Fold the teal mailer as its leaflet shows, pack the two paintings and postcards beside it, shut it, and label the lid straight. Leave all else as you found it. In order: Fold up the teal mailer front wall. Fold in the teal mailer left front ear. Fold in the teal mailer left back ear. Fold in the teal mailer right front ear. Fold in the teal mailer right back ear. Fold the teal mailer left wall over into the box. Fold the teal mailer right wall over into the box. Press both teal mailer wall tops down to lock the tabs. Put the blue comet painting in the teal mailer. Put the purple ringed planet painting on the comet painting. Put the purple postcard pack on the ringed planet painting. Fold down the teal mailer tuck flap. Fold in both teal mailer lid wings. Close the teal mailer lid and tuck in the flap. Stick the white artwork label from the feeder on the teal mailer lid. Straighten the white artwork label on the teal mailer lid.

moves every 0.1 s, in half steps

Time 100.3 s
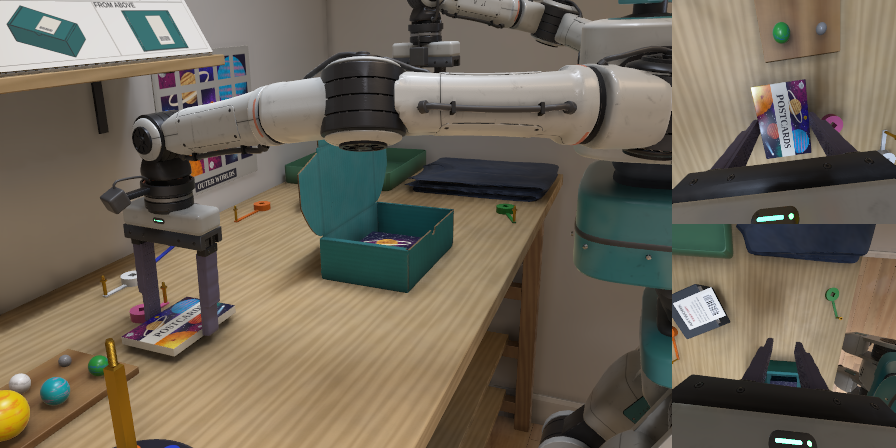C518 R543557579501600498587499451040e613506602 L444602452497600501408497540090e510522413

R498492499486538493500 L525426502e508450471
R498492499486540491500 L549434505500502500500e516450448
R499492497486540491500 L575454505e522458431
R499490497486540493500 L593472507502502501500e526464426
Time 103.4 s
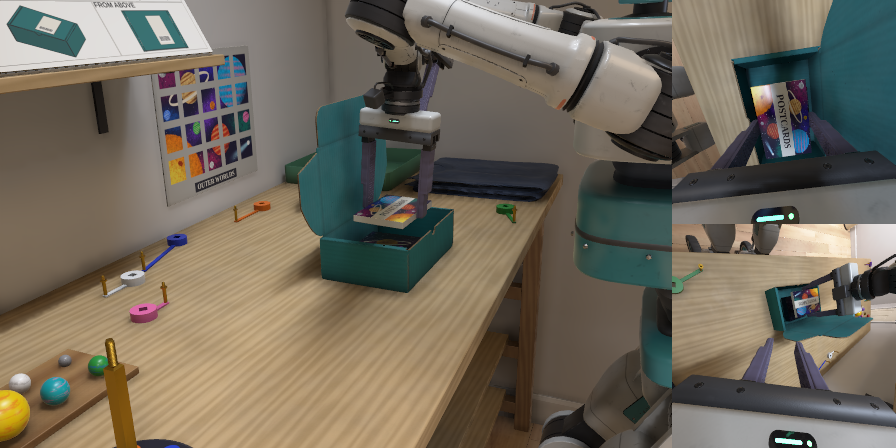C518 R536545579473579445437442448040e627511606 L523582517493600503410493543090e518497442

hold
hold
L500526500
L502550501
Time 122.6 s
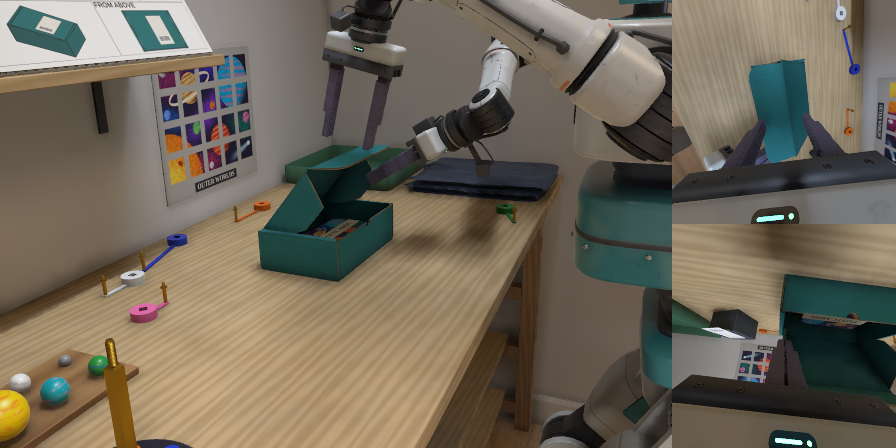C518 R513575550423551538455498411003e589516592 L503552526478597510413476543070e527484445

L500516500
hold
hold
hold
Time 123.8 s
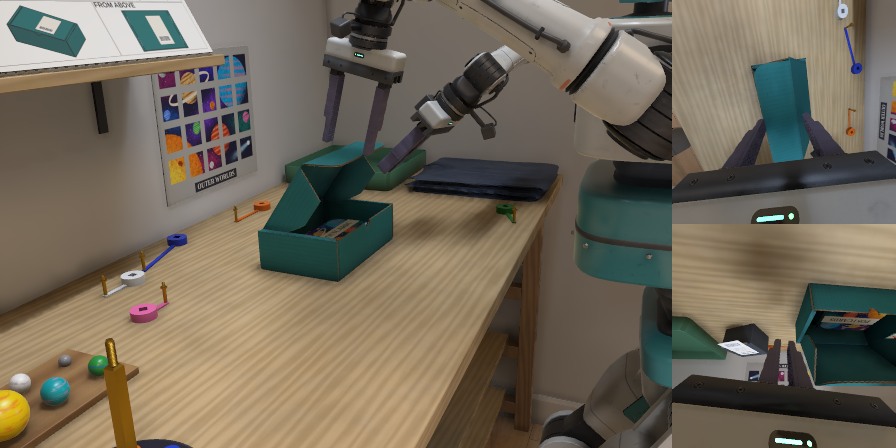C518 R520573564432569525456489411013e613512604 L503554526478597511413476543070e526484445

R460504560449486463500e546510514
R457506550450486467500e499518502
R454512541453486471500e462520493
R442516526457488478500
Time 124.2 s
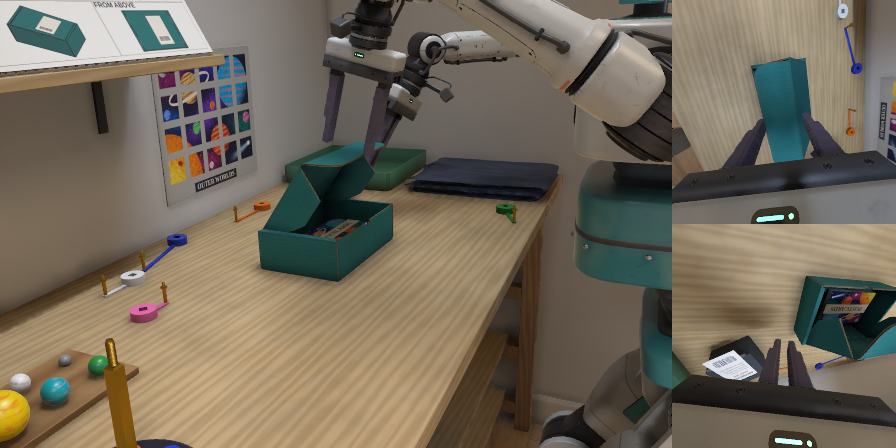C518 R509575577453587485459464416013e616515605 L503554526478597511413476543070e526484445

R428526506460488486500
R417534494466490494500
R410536485468494499500
R411538475472494501500
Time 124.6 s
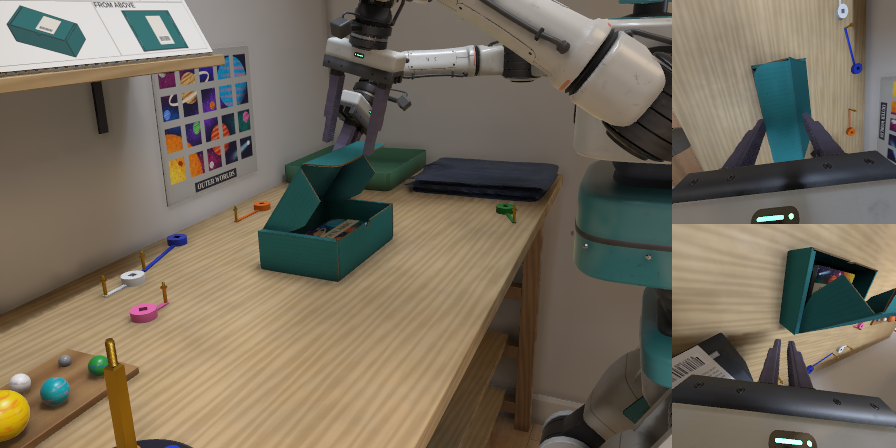C518 R491582575459581459463444426013e596524597 L503554526478597511413476543070e526484445

R420540461478494503500
R434540447484496503500
R453538435492498499500
R470534428497498497500
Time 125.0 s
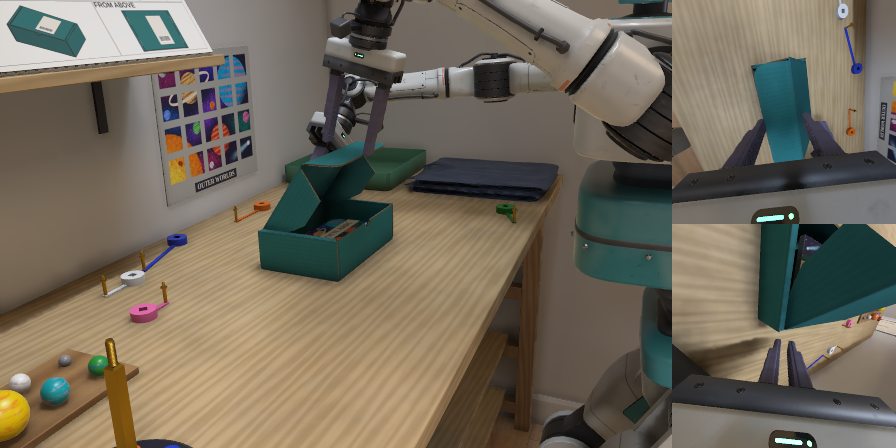C518 R479589565460576449466436431013e579533583 L503554526478597511413476543070e526484445

R481530428499498497500
R491524435498496495500 L503512497
R505516451496492492500 L511534493499500497500
R513510471496492492500 L515552493498500495500
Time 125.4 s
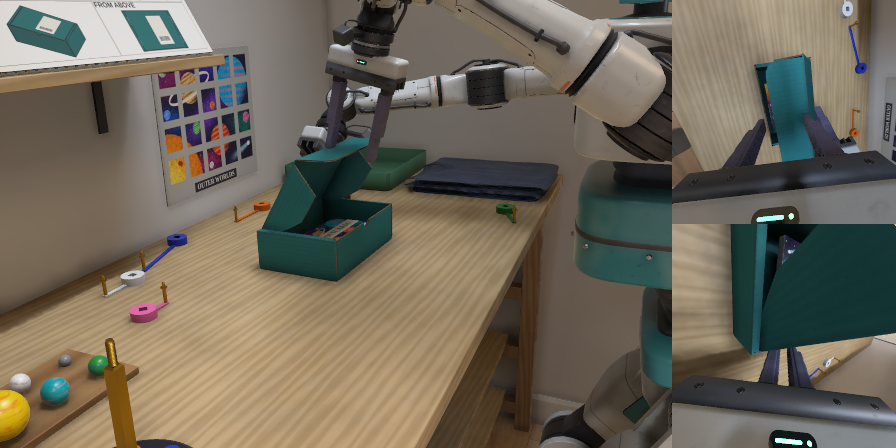C518 R477594551465576446466436431013e574535576 L504557526479597510413476543069e526485444

R508504488 L515562495498500493500
L504572499496500492500
R504504489 L490582505494502492500
L478584515497502490500
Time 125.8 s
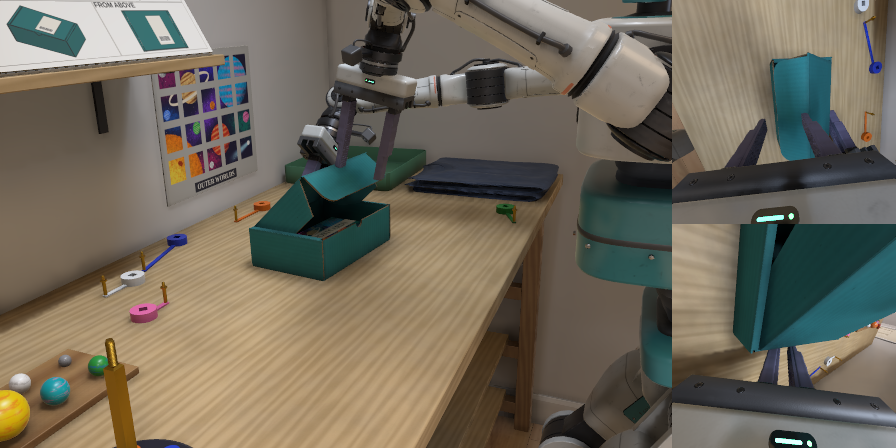C518 R476594553465577447466436431013e573535575 L508566523481598508413479544064e524487444

L459582526498502489500
R499506496499498497500 L494494506500500500500
L500474506502500505503
hold
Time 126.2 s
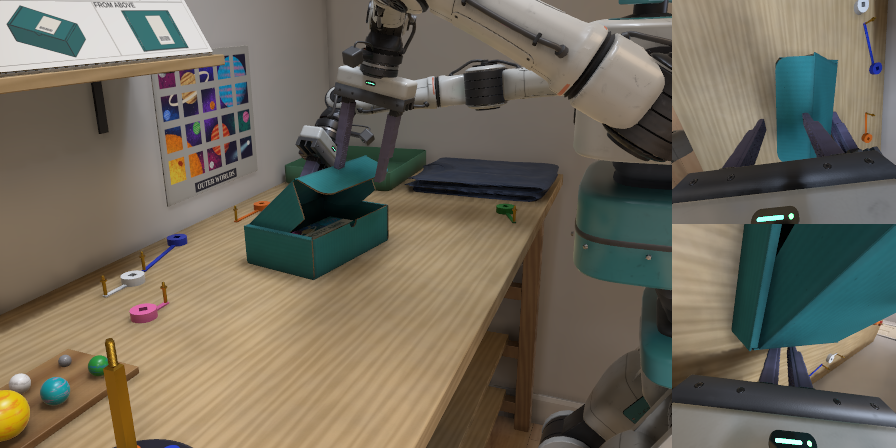C518 R475595554464577447465436432013e573535575 L508566523480598508413478543069e524487444

hold
hold
R505502493 L500504500
R504498495 L503502499
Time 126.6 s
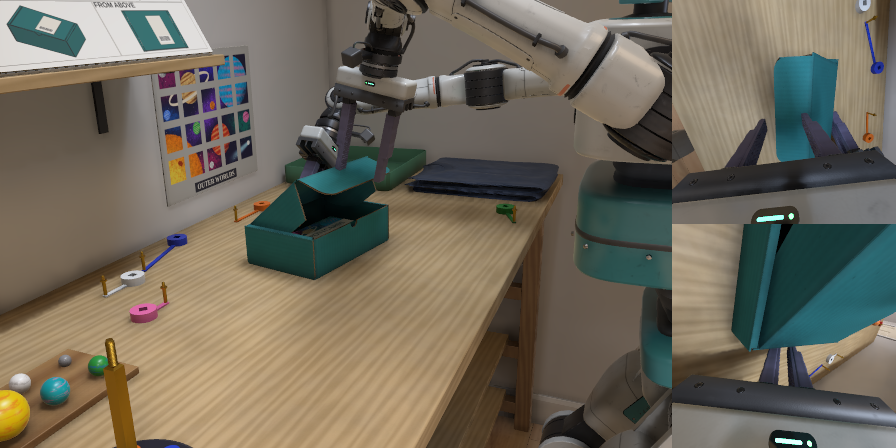C518 R476595554464577447465436431013e573535575 L508566523480598508413479544065e524488444

R504478506497508497500
R504454518494516494500
R518430521496512494500
R535420510498502495500
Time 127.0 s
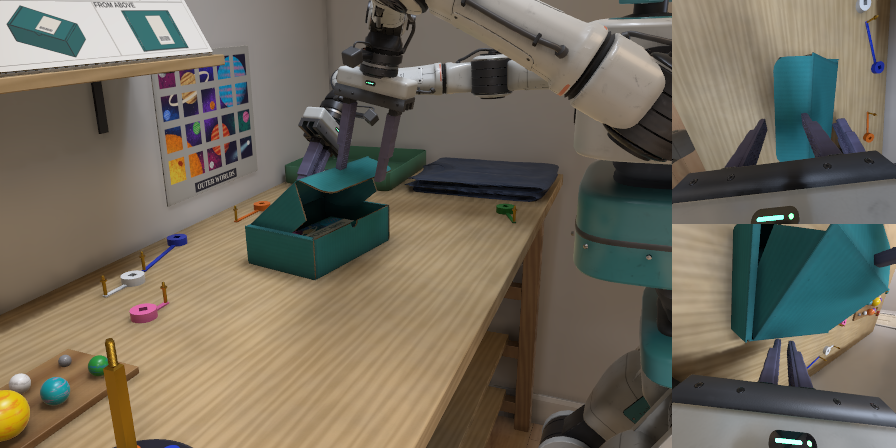C518 R479583556463577447457436436013e577531581 L508566523481598508413479544065e524487443

R547424500497498497500
R553436489
R554454479
R552472474
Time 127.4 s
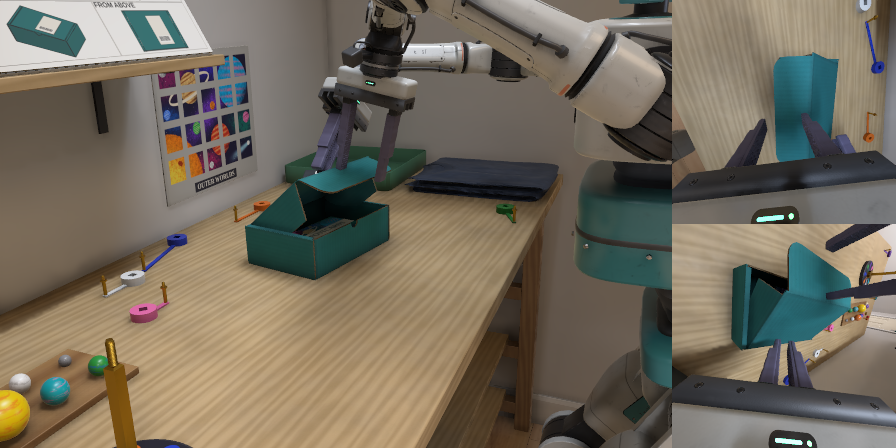C518 R489571554464576447457436437013e588523592 L509566523481598508413479544065e524487443

R540496478
R524514485 L499500502
R511514493 L497490501
L493480502501504498500
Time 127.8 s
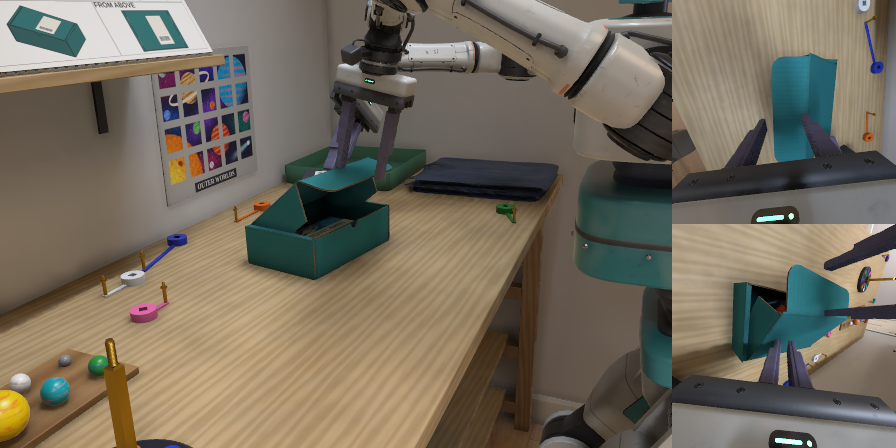C518 R495571550464576446457435437013e593523596 L508564523481598508413479544065e524487443

L483482507501510498500
L471492511503514499500
L466498513503518499500
L464498513503518499500
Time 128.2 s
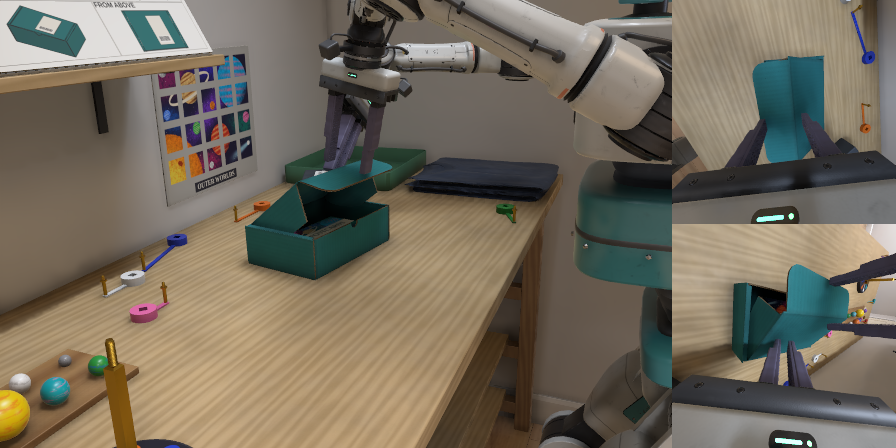C518 R495571550464576446457435437013e593523596 L502562525483598511418480554065e522490443

L478498507
hold
hold
L499500502500500500500
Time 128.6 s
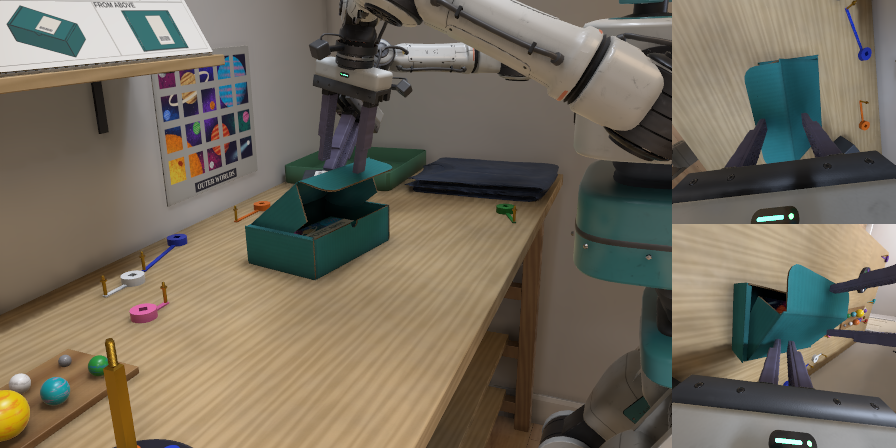C518 R495571550464576446457435437013e593523595 L500562526484598512419480556065e522491443

hold
hold
L503506499500500500505
L503510499499500502500
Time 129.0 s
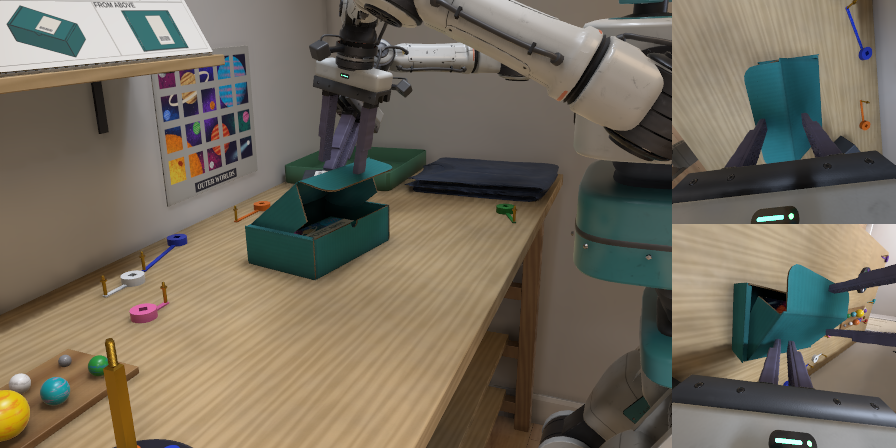C518 R495571550464576446457435437013e593523595 L500563526484598512420480556065e522491443

L503512499
L504512499
hold
R495504502
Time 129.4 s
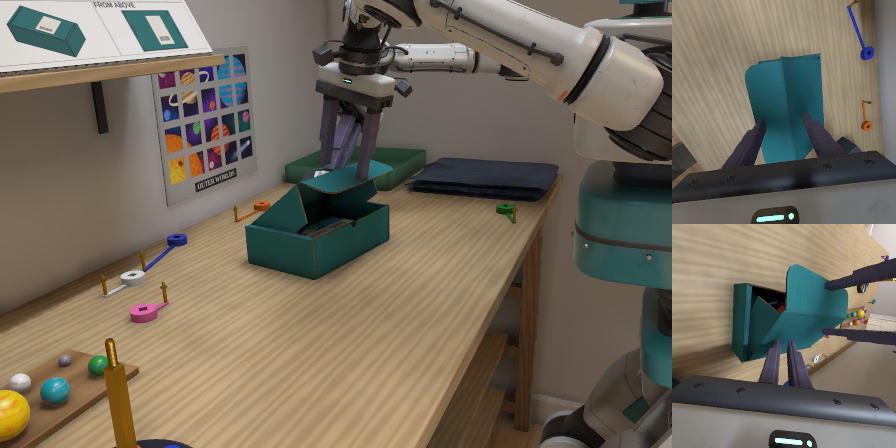C518 R495571550464576446457435437013e593523595 L501565526483598512420479556070e521492443

R474502512 L498500499500498500500
R453504524500498500500
R439524527
R438550525
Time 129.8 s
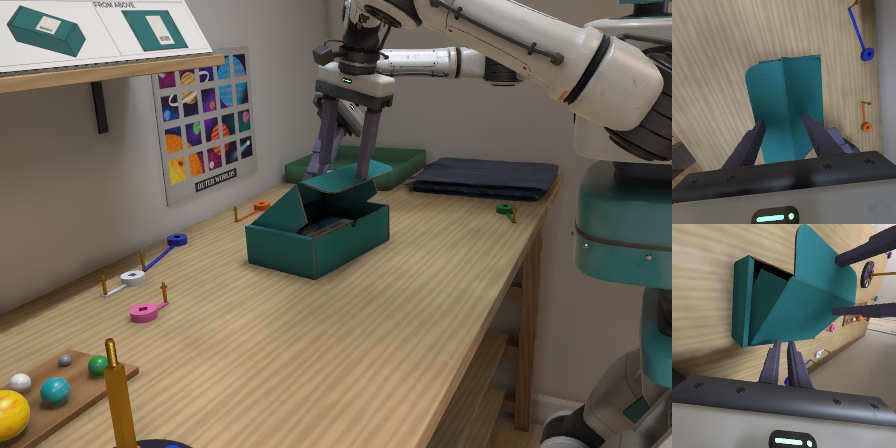C518 R484576555466576445458435436013e584525589 L501565526483598512419479555070e522491443

R447564511501504503500 L500502500
R458570498503504503500
R469568491
R480562484
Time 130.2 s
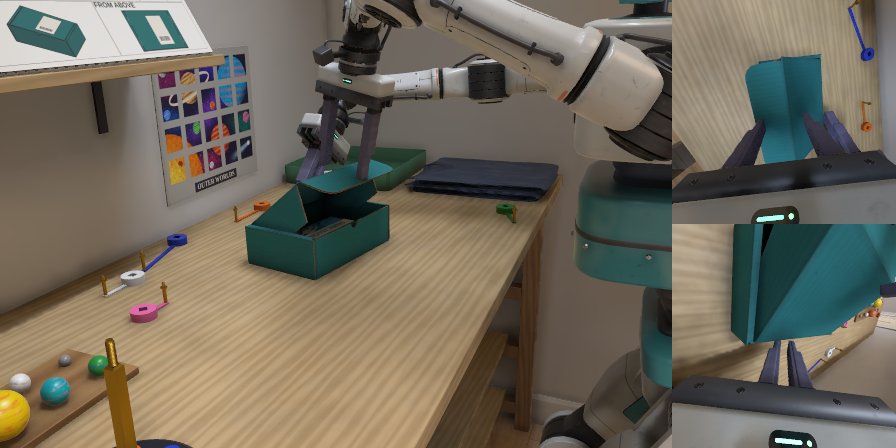C518 R476590555464576446458435436013e575532578 L501565526483598512419479555070e522491443

R491544482500500500500
R502526482
R505512487501500498500
R505506493499498497500
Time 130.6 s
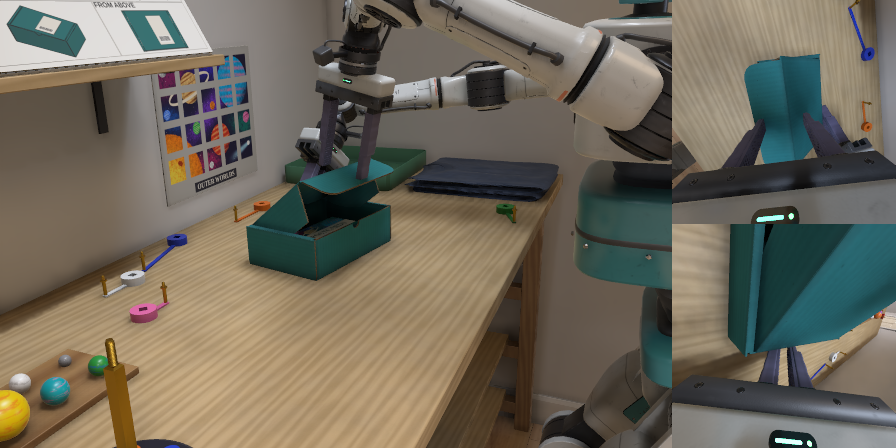C518 R476595552465577446457436436013e574536576 L501565526483598512419480555070e521491443

hold
R500500500500500500500
hold
L499504502
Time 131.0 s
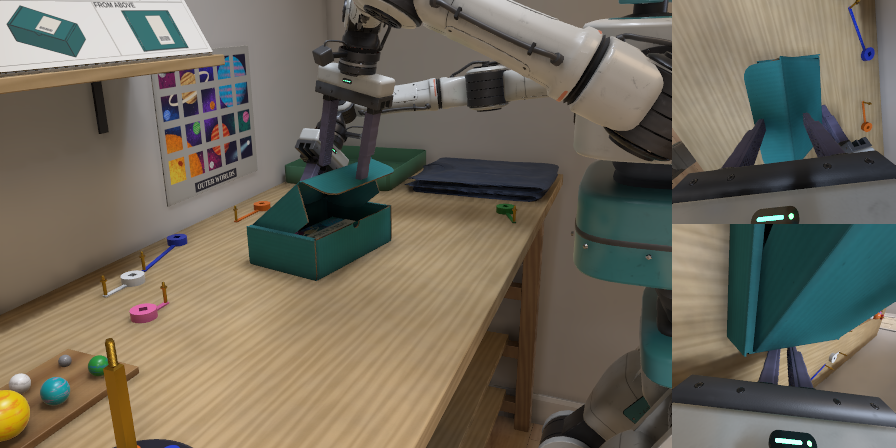C518 R476596552465576446457436436013e574536576 L501565525483598512419480555070e521492443

L497520501498502495500
L496538501493502491500
L488548504494502494500
L481548510
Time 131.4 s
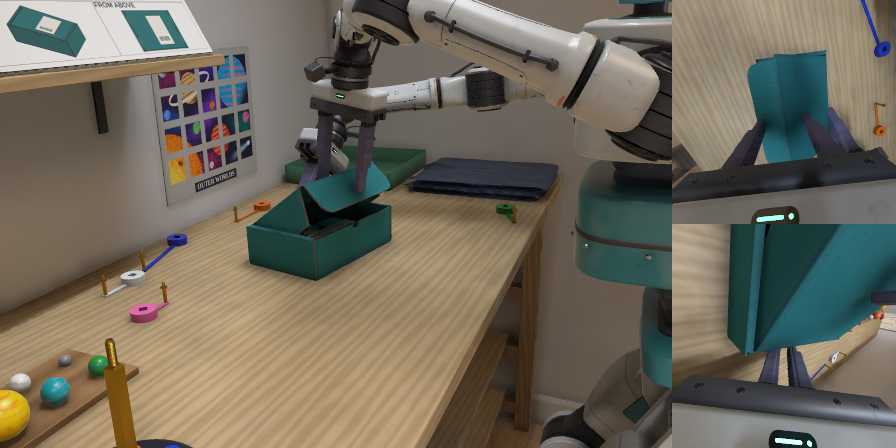C518 R476595552465576446457436436013e574536576 L499573526488599508419486557070e520496447

L476540515500500500500
L475532517
L480530514504500506500e499508508
L488528509509500512500
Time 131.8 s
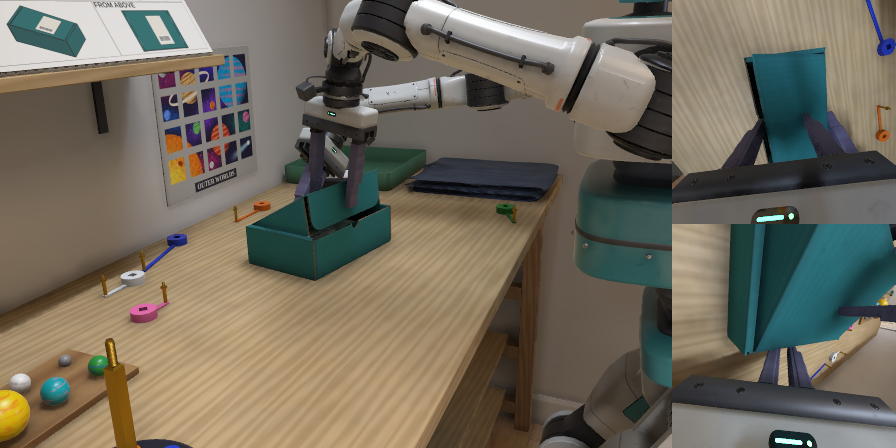C518 R476595552465576446457436437013e574536576 L495580529486599509419484557071e520501451

L492516504
hold
hold
L497504501
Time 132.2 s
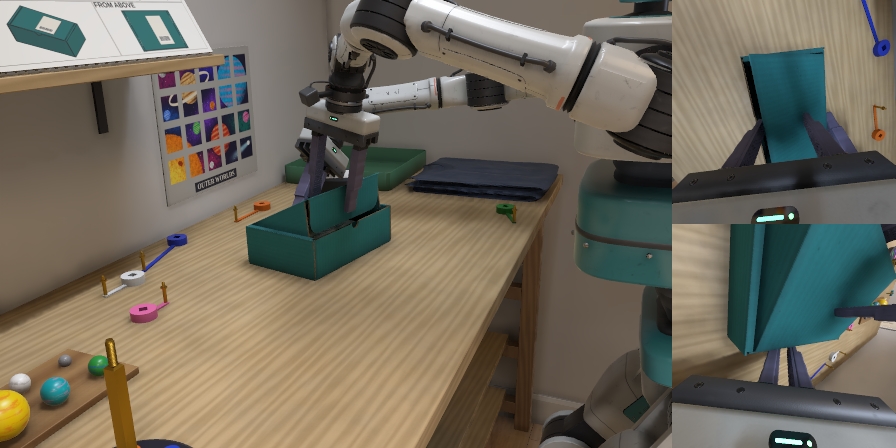C518 R476595552464576446457436437013e574536576 L495581529484598511420481556071e520500449

L497504501501500503500
L503510497504500508500
L511514493506500508500
L522512485
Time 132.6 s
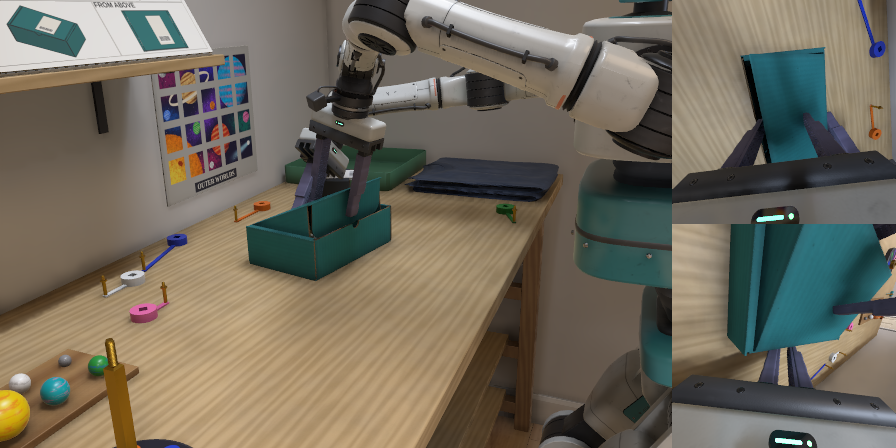C518 R476595552465576446457436437013e574536576 L496582528480597514421475556072e519499447

L528510480496500494500
L526516482489500483500
L519522488485500476500
L514526490482500472500
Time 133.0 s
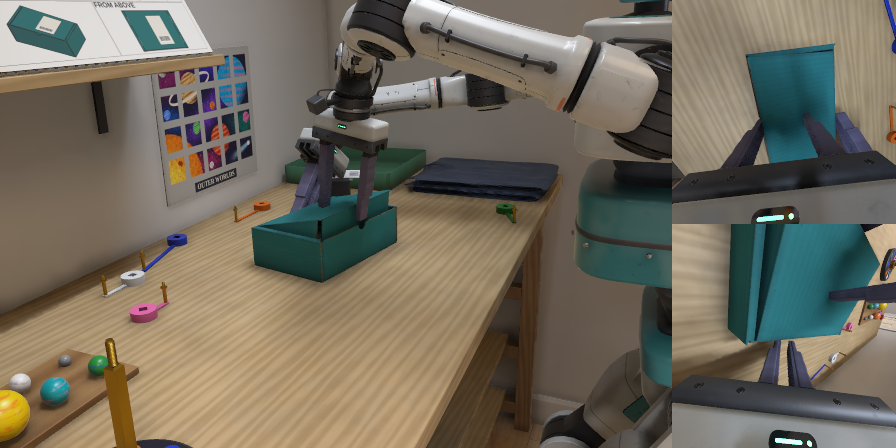C518 R476595552465576446457436436013e574536576 L500584525490599507419488557072e519501447

L511526493482500474500
L508522496487500483500
L506518496493500489506
hold
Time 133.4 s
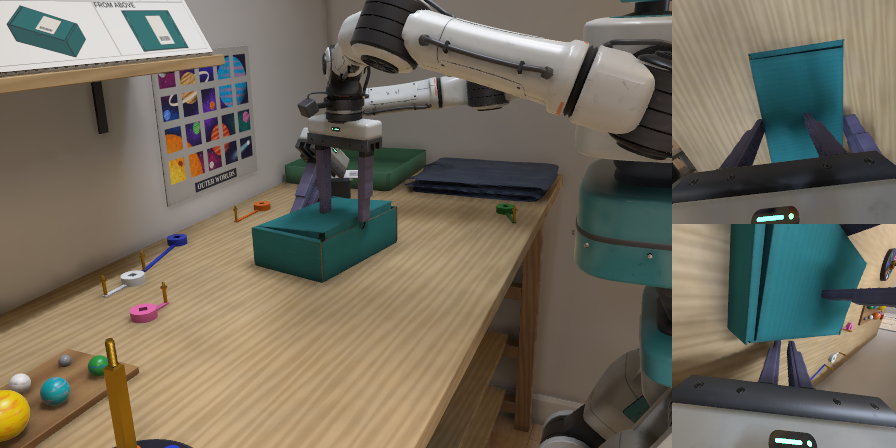C518 R476595551465576446458436436013e574536576 L501586525497600502418496557074e519505452

hold
L505514498
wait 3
R513482522500502500531 L508502494
R530462542502504501500 L512490489
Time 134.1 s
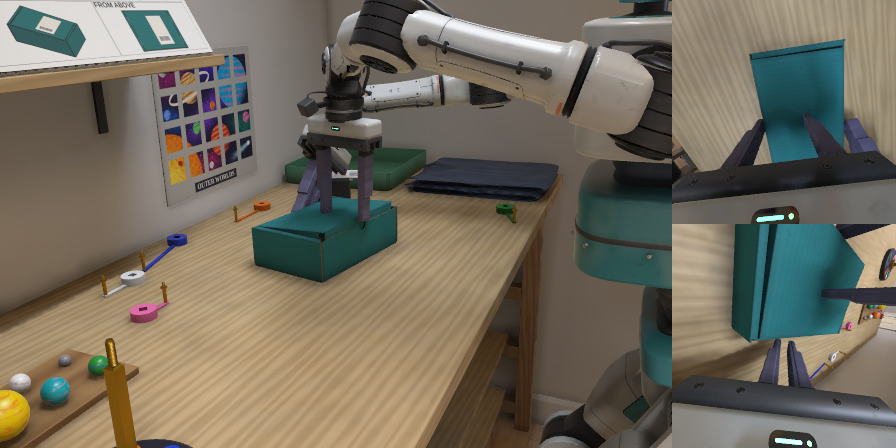C518 R478592555464577447457436437013e575535578 L501585524498600501418498558070e519505452

R537444558502504501500 L526482482
R537434558502500501500 L536478477
R544436556513488507500 L540488472
R552450550527474514500 L539506474
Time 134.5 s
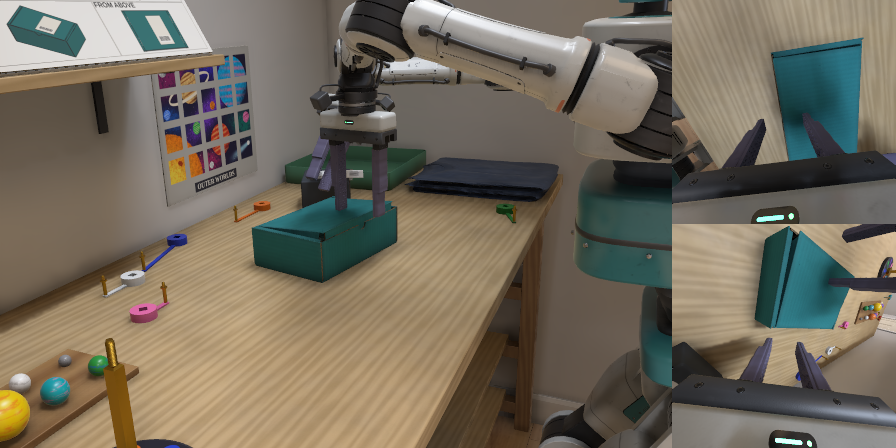C518 R488579567464579451463439430044e585528590 L509583519500600500418500557070e518501447

R552470538536466519500 L525522483
R550484526541460521500 L512530491
R548492521543458522500 L505528498
R546492520543460522500e551474529 L503522499e501504504
